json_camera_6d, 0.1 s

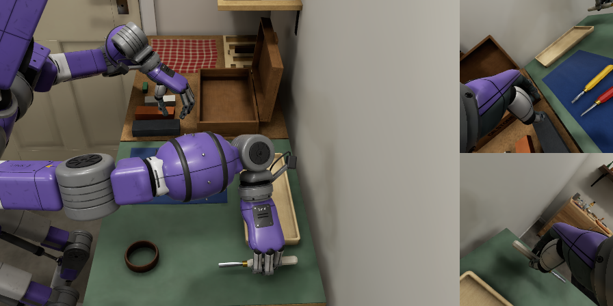R 73 211 852, -1 75 66, 21 65 -73, 11, tips 16 35 125, 20 61 126, 4 60 125, -13 58 122. L -153 -110 1179, -3 78 62, -99 -9 8, 32, tips 15 -24 124, 21 -70 125, 4 -70 125, -12 -71 122. Base. Camera 1634, 2 -75 -66
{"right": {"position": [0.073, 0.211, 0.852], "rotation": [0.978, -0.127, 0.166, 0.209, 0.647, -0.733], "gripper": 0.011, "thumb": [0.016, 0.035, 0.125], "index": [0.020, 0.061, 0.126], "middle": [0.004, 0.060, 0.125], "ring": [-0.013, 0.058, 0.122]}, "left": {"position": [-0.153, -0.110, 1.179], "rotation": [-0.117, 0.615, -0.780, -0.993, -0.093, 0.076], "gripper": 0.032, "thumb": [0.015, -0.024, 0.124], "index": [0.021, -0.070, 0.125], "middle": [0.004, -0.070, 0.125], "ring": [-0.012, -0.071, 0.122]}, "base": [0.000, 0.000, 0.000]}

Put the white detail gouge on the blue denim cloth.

{"right": {"position": [0.047, 0.183, 0.882], "rotation": [0.922, -0.246, 0.299, 0.387, 0.612, -0.689], "gripper": 0.000, "thumb": [0.016, 0.049, 0.119], "index": [0.020, 0.051, 0.123], "middle": [0.004, 0.056, 0.123], "ring": [-0.013, 0.057, 0.121]}, "left": {"position": [-0.153, -0.110, 1.179], "rotation": [-0.117, 0.616, -0.779, -0.993, -0.093, 0.076], "gripper": 0.032, "thumb": [0.015, -0.023, 0.124], "index": [0.021, -0.070, 0.125], "middle": [0.004, -0.070, 0.125], "ring": [-0.012, -0.071, 0.122]}, "base": [0.000, 0.000, 0.000]}
